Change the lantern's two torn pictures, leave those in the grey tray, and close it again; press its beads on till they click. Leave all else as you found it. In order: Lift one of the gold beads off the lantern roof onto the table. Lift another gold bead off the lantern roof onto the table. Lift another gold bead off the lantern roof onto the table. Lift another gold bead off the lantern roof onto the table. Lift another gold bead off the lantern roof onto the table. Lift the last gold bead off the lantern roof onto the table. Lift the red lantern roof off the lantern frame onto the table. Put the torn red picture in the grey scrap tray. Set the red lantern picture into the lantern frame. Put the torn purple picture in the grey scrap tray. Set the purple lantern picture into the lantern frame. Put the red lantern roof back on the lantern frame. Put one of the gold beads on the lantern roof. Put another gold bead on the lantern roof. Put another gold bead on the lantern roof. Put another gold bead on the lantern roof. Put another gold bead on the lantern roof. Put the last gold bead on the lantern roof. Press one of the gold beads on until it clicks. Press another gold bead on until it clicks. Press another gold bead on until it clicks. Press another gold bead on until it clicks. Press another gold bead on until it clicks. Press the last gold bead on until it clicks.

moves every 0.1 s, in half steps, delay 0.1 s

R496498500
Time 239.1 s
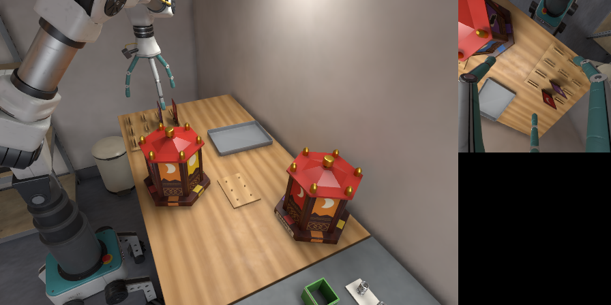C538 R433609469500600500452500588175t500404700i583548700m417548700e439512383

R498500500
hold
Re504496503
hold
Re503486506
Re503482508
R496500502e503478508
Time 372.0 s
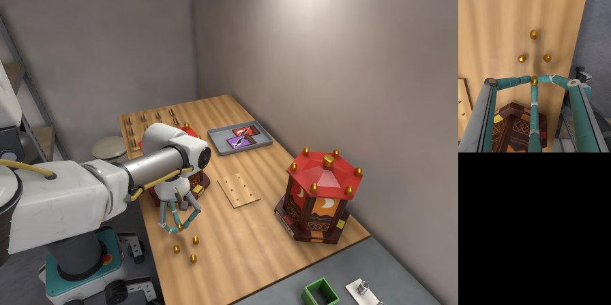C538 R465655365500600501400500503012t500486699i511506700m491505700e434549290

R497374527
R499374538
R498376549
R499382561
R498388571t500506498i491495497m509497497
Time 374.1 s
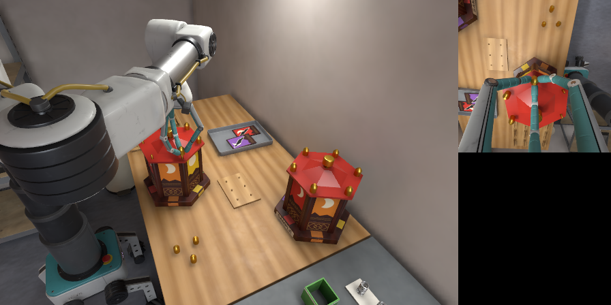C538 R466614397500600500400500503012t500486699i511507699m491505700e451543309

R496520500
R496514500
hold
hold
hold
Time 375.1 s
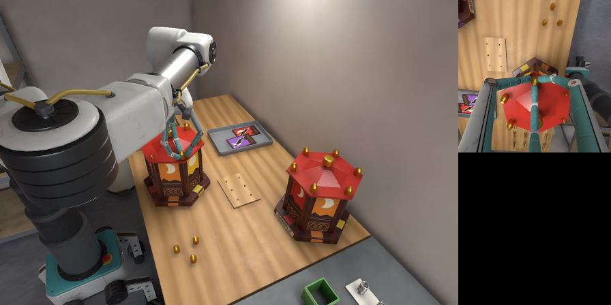C538 R466617397500600500400500503015t500485699i512507700m490506700e451544309

R496488500t500498500i502501500m498501500
R496466500t500494500i505503500m494503500
R498444496t500491500i508504500m489506500
R502442482t500493500
R507460461
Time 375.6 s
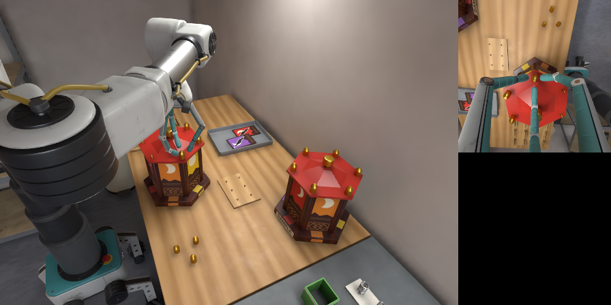C538 R466610396500600501400500503034t500476699i520512700m480511700e451543309

R516492430
R523524409
R526552396
R525570394
R524584400
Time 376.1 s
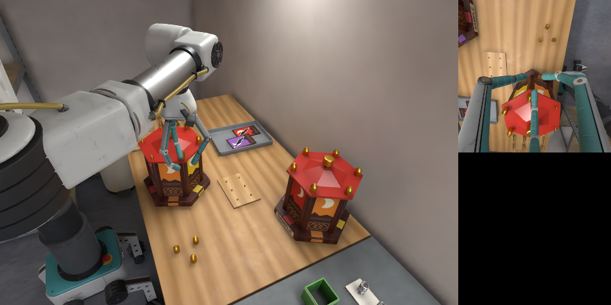C538 R471614380500600501400500503037t500475699i521512700m478513700e443543298

R523594409498500500500
R520604419
R518612429
R512618446
R507620459
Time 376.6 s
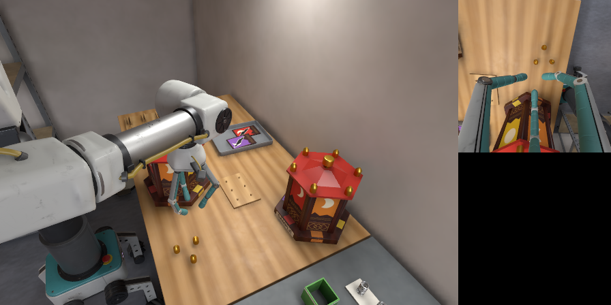C538 R476635362499600500400499503037t500475699i521512700m478513700e432544288

R503610475
R501590488
R500556496
hold
R496506502
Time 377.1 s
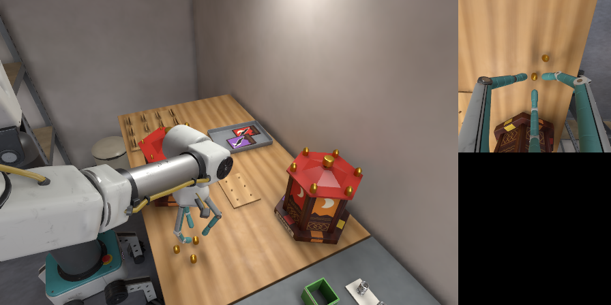C538 R477655358499600500400499503037t500475699i521512700m478513700e433548289

hold
hold
hold
R498510502t500504500i495497500m505497500
R498524502
R498534502t500504500i495497500m505497500e509504507
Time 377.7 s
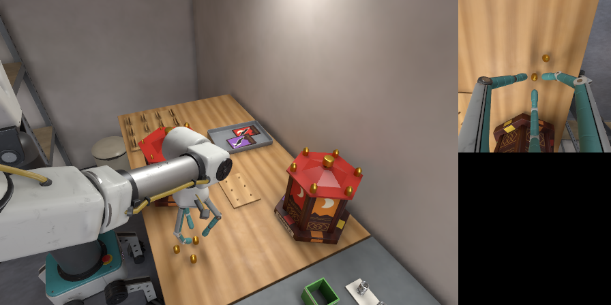C538 R477656358500600500400500503035t500476699i521512700m479512700e433548289

R498534500t500504500i495497500m505497500e509502507
R498528500t500504500i495497500m505497500
R496522500t500504500i495497500m505497500
Rt500504500i495497500m505497500
Rt500504500i495497500m505497500
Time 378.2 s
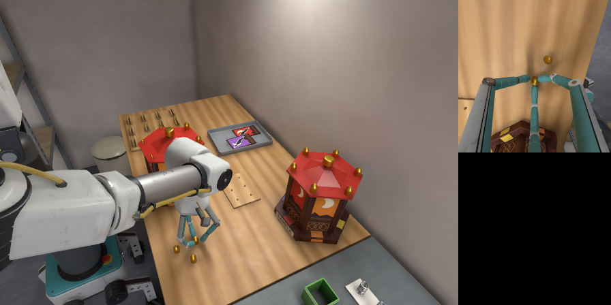C538 R477663358500600500400500503016t500484699i512507700m488507700e435550291

R498500500t500499500i499500500m501500500
Rt500503498i494497497m506497497
Rt500508497i489494495m511494495
R498496502
R498476502
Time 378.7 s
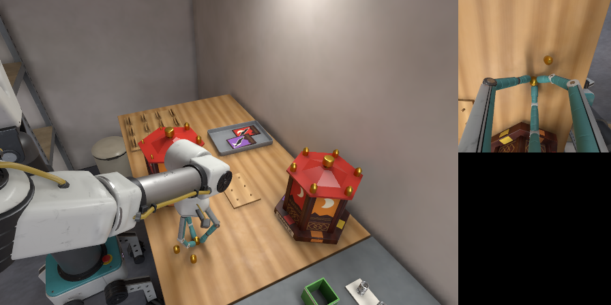C538 R477664358500600500400500503012t500485699i509506699m490506699e435550291

R496452502i491494496
R491422507i491493496m510494496
R482400516
R471388530t500506498i493494497m508495497
R461386545t500505499i495495498m506496498
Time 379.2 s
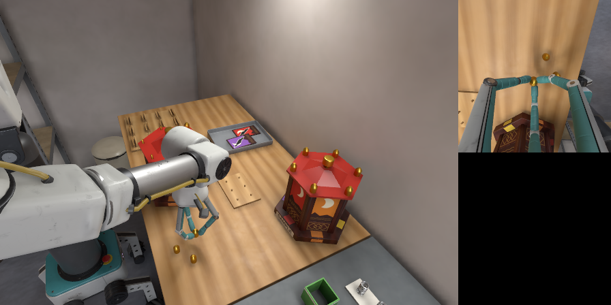C538 R476651359500600500400500503012t500485699i509506699m490506699e432546288

R452390554500500500500
R447394561
R441400565
R438404570
R434408574
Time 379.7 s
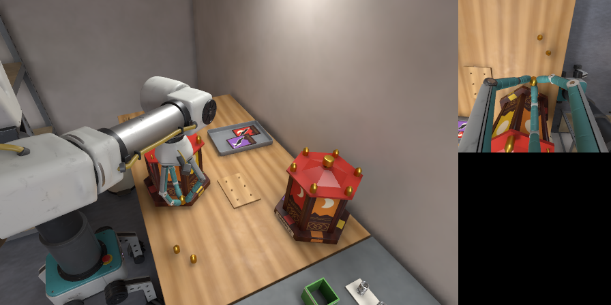C538 R467631370500600500400500503012t500485699i509505699m490506699e433544289

R433410577
R431416579e548484547
R429424579e551482552
R433440577e551486558
R440462568
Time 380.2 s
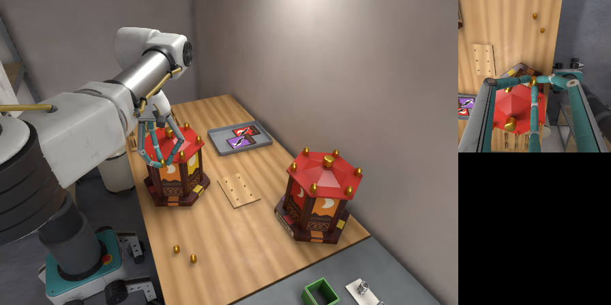C538 R452611387501600500400501503012t500485699i509505699m490506699e445542301

R455492548
R471516530
R484522514
hold
hold
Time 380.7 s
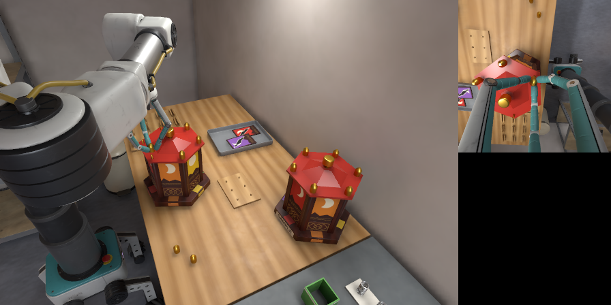C538 R445611395500600500400500503012t500485699i509505699m490506699e450542308

hold
hold
R496504500
R496512500
R496518500t500506498i495494497m507495497
R496520500
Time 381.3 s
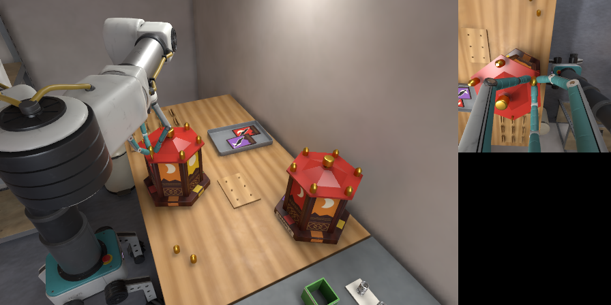C538 R445613395500600500400500503012t500485699i509505699m490506699e450543308

R496520500
R496518500
R498514500i494495498
Rt500507498i493494498
Rt500508498i492494497m509494497
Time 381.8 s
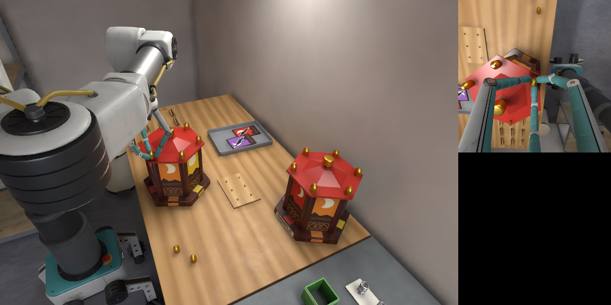C538 R444617396500600500400500503012t500485699i509505699m490506699e450545307

Ri492493497m509493497
hold
Rm510493496
Rt500504499i496496498m505496498
R498496500t500500499i501500500m500501500
Rt500499500m499501500
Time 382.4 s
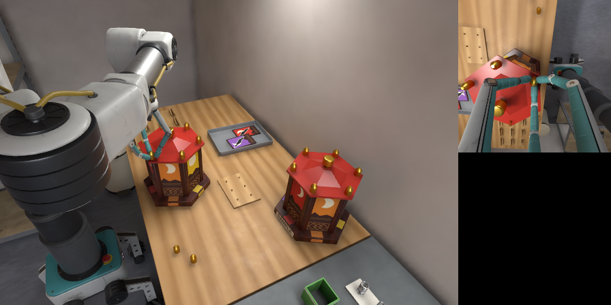C538 R445617395500600500400500503012t500485699i509506699m489506699e450545307

Rt500498500i502501500m499501500
R496496500t500498500i502501500m498500500
R496494502t500497500i503501500m498501500
R496478502t500492500i510505500m492505499
R496454502t500492501i510505500m492505500
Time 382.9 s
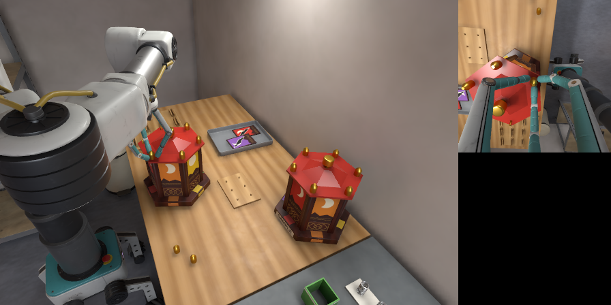C538 R445616395500600500400500503023t500480699i514508699m485508700e450544307

R499440494t500495501
R504442483i503502500
R514468462
R525500441
R531532422
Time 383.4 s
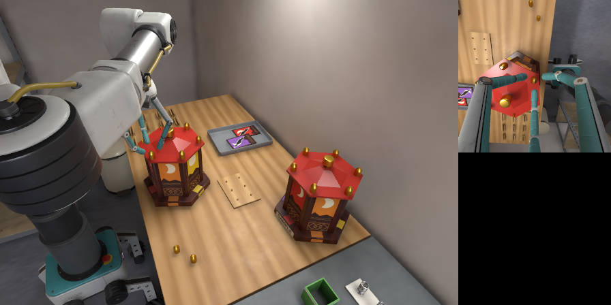C538 R447608390500600500400500503037t500475700i521512699m479512700e446542302

R536554411
R537568409
R536578411
R536584415
R534588417
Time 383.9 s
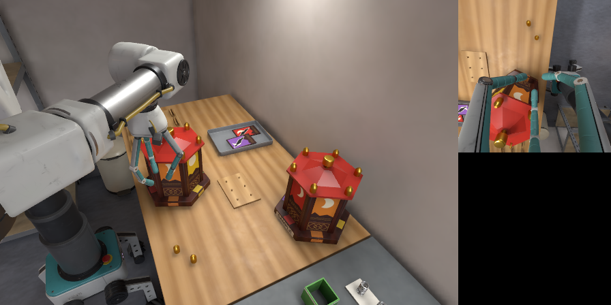C538 R455622372499600500400499503037t500475700i521512699m479512700e431543287

R533590420
R531592422
R530596428
R526600434
R522596449
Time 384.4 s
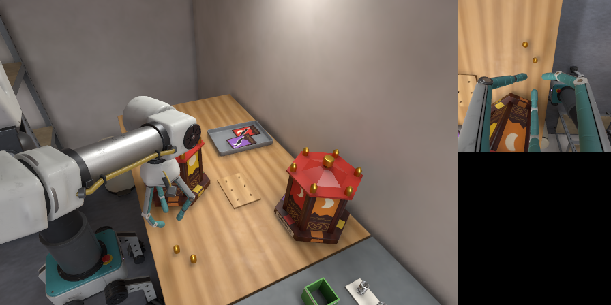C538 R462643356499600500400499503037t500475700i521512699m479512700e423542281

R512584466
R506562483
R499534494
hold
hold
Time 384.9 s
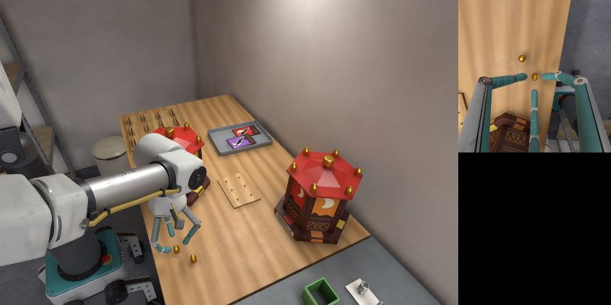C538 R464655351500600500400500503037t500475700i521512699m479512700e424544282

hold
R498512502t500504500i498499500m503499500
R498524502t500506500i496498500m505497500
R498534502t500506500
R498534500t500506500i496497500m505497500
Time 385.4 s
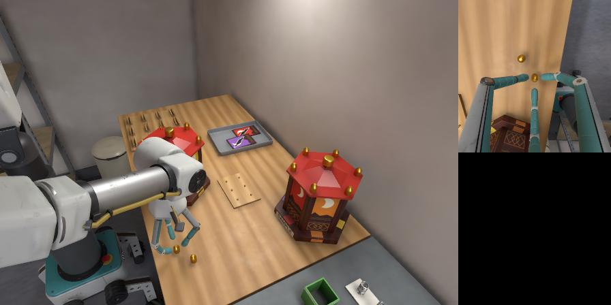C538 R464659351500600500400500503028t500481700i518511699m483510700e425545283

R498530500t500506500i496497500m505497500
R498524502t500506500i496497500m505497500
Rt500506500i496498500m505497500
Rt500506500i496498500m505497500
R496500500t500506500i495498500m505497500
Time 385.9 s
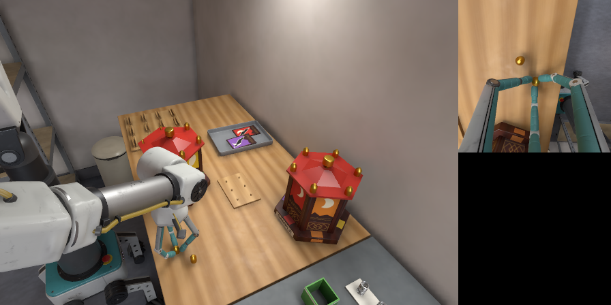C538 R465664351500600500400500503014t500489700i514508700m489506700e426546284

Rt500504498i495497498m505497498
Rt500507496i490494495m510494495
R498496500t500508496i489493495m512494494
R498474500m511495495
R496446502
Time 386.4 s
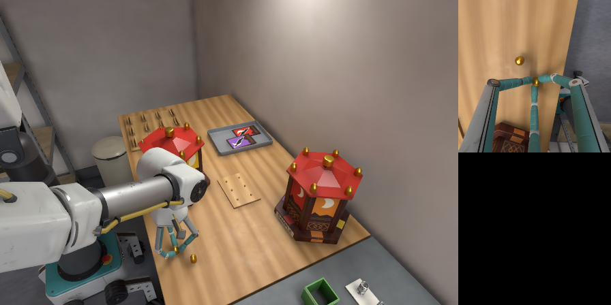C538 R465663351500600500400500503011t500490699i513507699m490505699e426546284

R493410509m510495496
R490386517
R483372530
R473370548
R465376563
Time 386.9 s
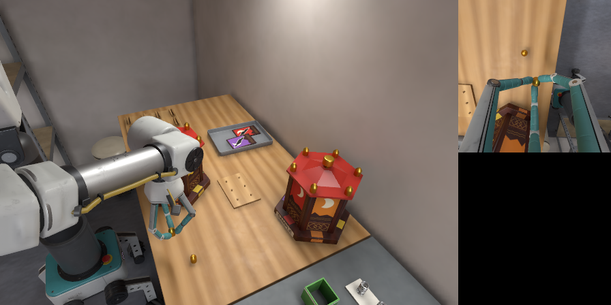C538 R463641355500600500400500503011t500491699i513507699m490505699e422542281

R459384577
R454394588
R451402597e559502541
R448412603e573500556
R446420607e581496569
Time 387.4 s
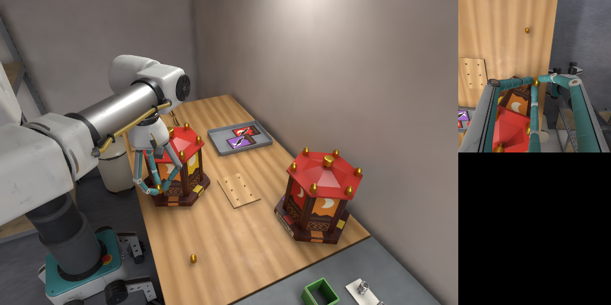C538 R454619374500600500400500503011t500491699i513507699m490505699e432542288

R441430612e589494586
R439436614e591494602
R438446618t500507498m511496496
R438458622
R438478620
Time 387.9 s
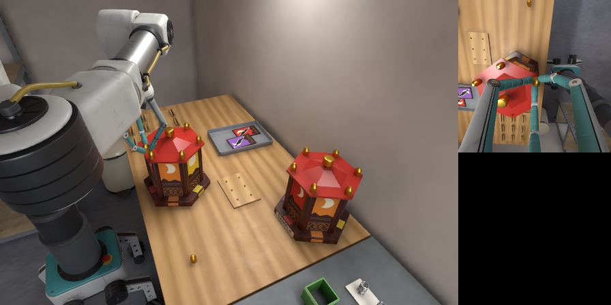C538 R443607395500600500400500503011t500491699i513507699m490506699e449542305

R443498610
R457524580t500506498i491495497m509497497
R472540550t500504499i493496498m507498498
R485536522
Ri491495497m507497498
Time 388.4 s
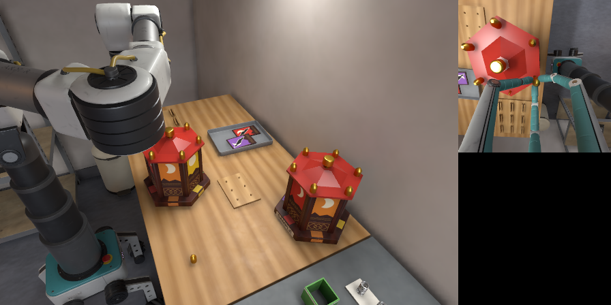C538 R434610413500600500400500503012t500490699i513507699m490506699e462543330

hold
hold
hold
R500504502
R502510504
R502518504
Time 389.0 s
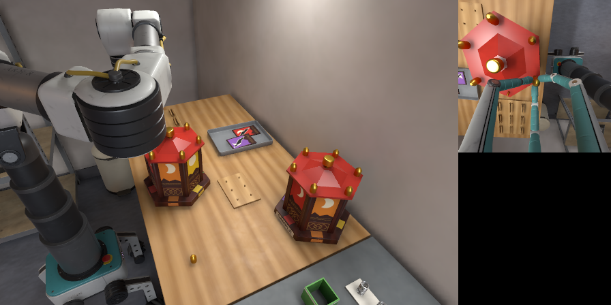C538 R434612414500600500400500503012t500490699i513507699m490506699e462545330

R500520502
R498520502
R496518500
R496514500
hold
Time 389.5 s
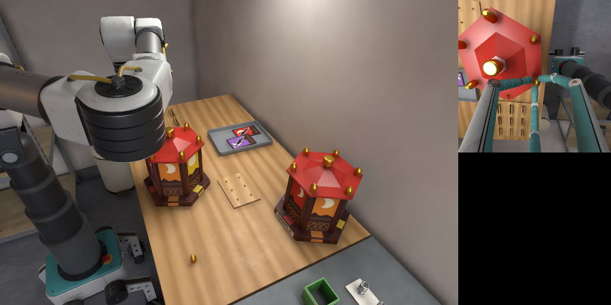C538 R435616414500600500400500503012t500490699i513507699m490506699e462547330

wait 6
R498500500
hold
hold
R496498500t500502499i496498498m504498498
Rt500499500i500499500m501500500
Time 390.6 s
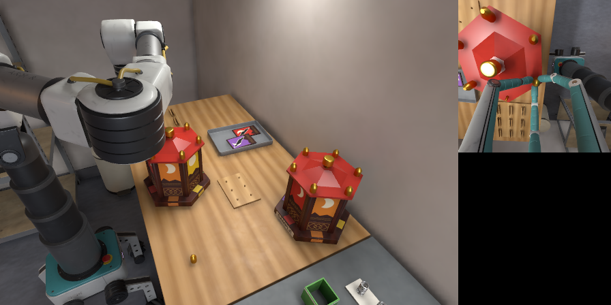C538 R435617414500600500400500503012t500490699i513507699m490506700e462547330

Ri501500500m499501500
R498496500t500498500i502501500m499501500
R498494500t500498500i502501500m498501500
R498488500t500497500i503502500m498502500
R496464500t500491500i507504500m493504500e498478496
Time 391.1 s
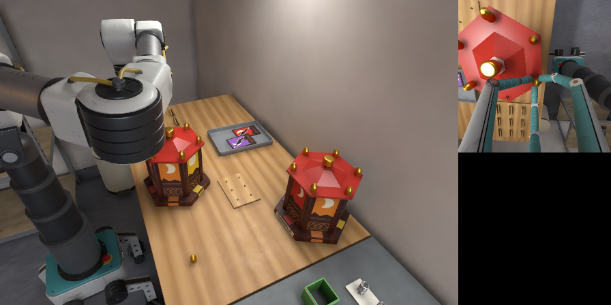C538 R435617414500600500400500503017t500487699i515508699m487507700e462547330

R498440498t500488500i508505500m491505500
R508430481i505503500
R521440459i501501500
R540462429
R553486405
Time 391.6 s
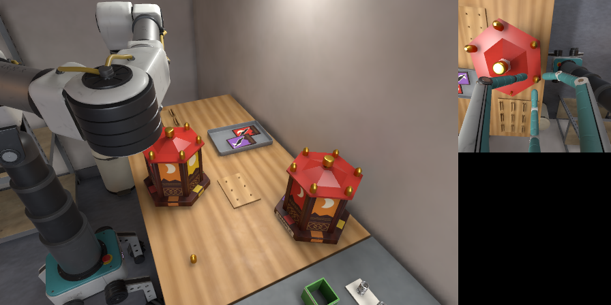C538 R437606410500600500400500503038t500475699i522513699m478512700e459541323

R561508392
R563522388
R563534388
R563542390
R562548392
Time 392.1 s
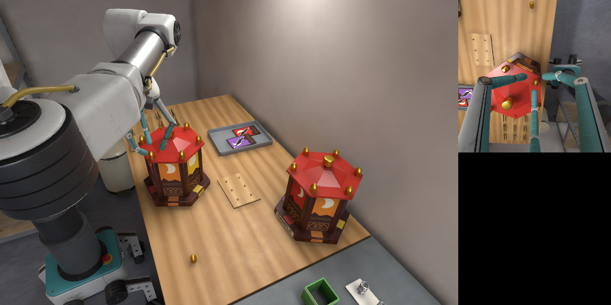C538 R450609387499600501400499503038t500475699i522513699m478513700e442542297

R560552394498500498500
R558558396
R559564400
R557570403
R555576405
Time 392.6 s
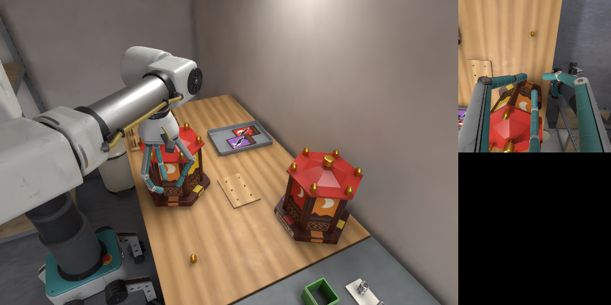C538 R464622365499600500400499503038t500475699i522513699m478513700e427542284

R552584409
R546592416
R540602429
R531608442
R520600463
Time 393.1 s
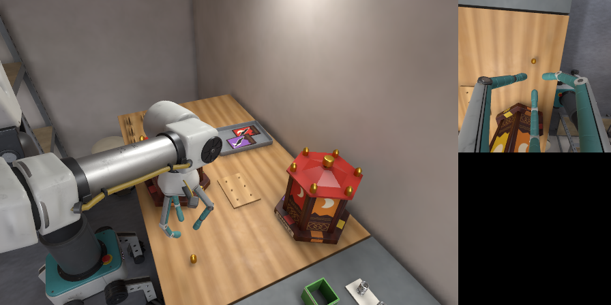C538 R474641347499600500400499503038t500475699i522513699m478512700e422542281

R510584481
R501554494
hold
hold
hold
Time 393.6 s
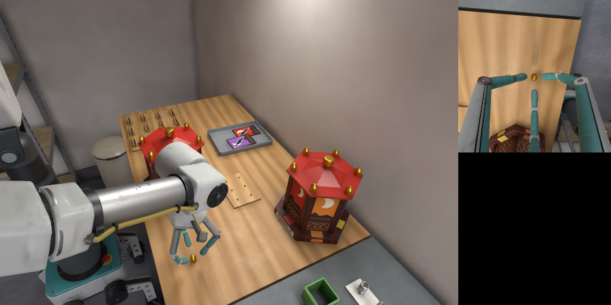C538 R476655344500600500400500503038t500475699i522513699m478512700e424544282

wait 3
R498496502
hold
hold
R498510502t500505500i496498500m505497500
R498522504
R498534504t500505500i496498500m505497500
R498534504t500505500i496497500m505497500
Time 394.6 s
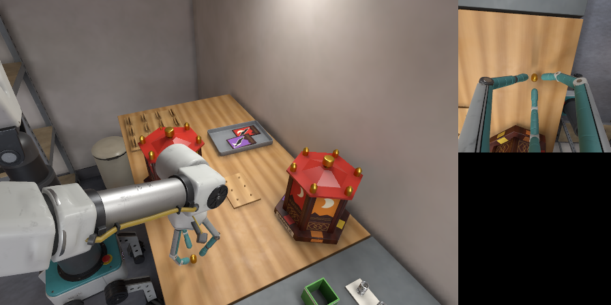C538 R477658344500600500400500503029t500479699i518511699m482510700e426545283

R498530502t500505500i496497500m505497500
R498522500t500505500i496498500m505497500
Rt500505500i496498500m505497500
R496504500t500505500i496498500m505497500
R496500502t500505500i496498500m505497500
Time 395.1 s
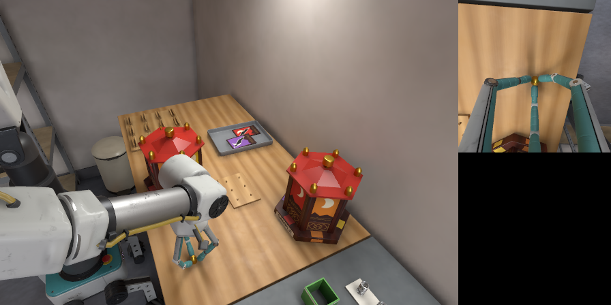C538 R477663344500600500400500503016t500486699i513508699m489506700e427547284

Rt500502499i497498499m504498498
Rt500506498i492495497m509495496
R498494502t500508496i489493495m511494494
R498476502t500508497i489494496m510494496
R496452502
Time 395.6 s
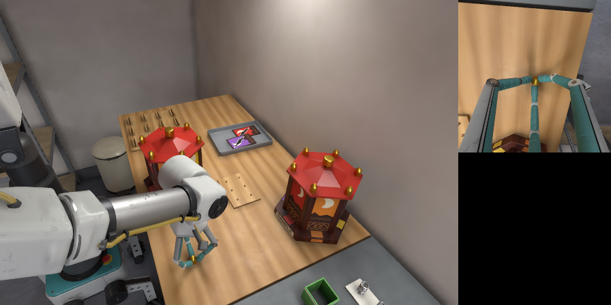C538 R477663344500600500400500503012t500488699i512507699m491505699e427547284

R493424511
R487402524
R479392547
R474392566
R467398578
